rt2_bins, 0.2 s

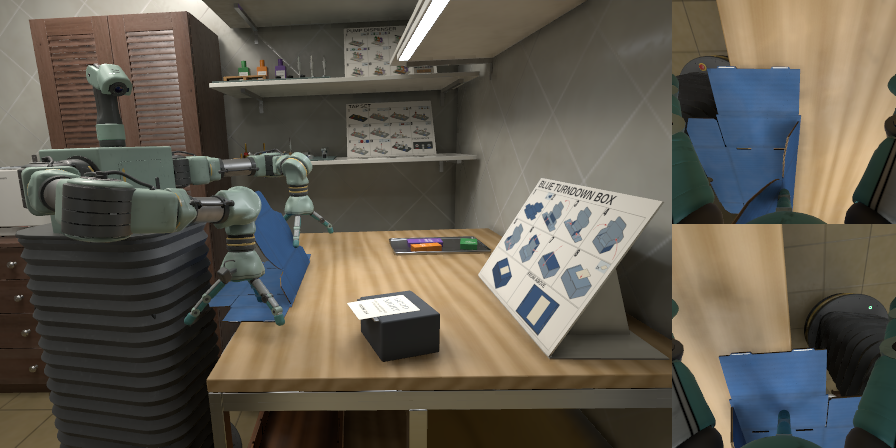R 453 -184 859, 2 -13 -99, -90 42 -7, 142, tips 0 -109 127, 96 55 129, -96 56 128. L 434 288 916, -1 3 -100, 77 64 1, 142, tips 0 108 127, 95 -55 129, -99 -57 125. Base. Camera 827 -903 1218, -22 96 -20, 98 22 -4

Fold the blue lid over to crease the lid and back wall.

0 128 128 128 128 128 128 0 128 128 128 128 128 128 128 128 128 119 127 115 128 128 128 0 128 128 128 128 128 128 129 127 129 128 128 128
